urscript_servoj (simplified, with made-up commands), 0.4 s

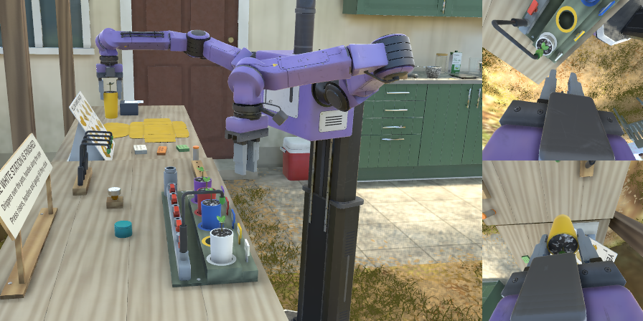R joints 133 66 39 60 -36 -109 -57, 503 -607 277, 0 0 -100, 98 -20 0, 54. L joints 152 62 26 105 -39 -95 -20, 472 376 259, 0 0 -100, -96 -27 0, 26. Torso joints 836. Base. Camera 1082 1407 626, -48 -83 -28, -87 49 2
right: servoj([2.3271, 1.1488, 0.6824, 1.0479, -0.6222, -1.8989, -0.9894])
right: rq_move(107)
left: servoj([2.6504, 1.0830, 0.4529, 1.8332, -0.6801, -1.6523, -0.3551])
left: rq_move(185)
set_torso([0.836])
set_base([0.000, 0.000, 0.0000])

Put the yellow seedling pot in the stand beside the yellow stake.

right: servoj([2.3266, 1.1414, 0.6803, 1.0503, -0.6228, -1.8998, -0.9827])
right: rq_move(115)
left: servoj([2.6604, 1.0928, 0.4475, 1.8390, -0.6829, -1.6575, -0.3536])
set_base([0.000, 0.000, 0.2216])
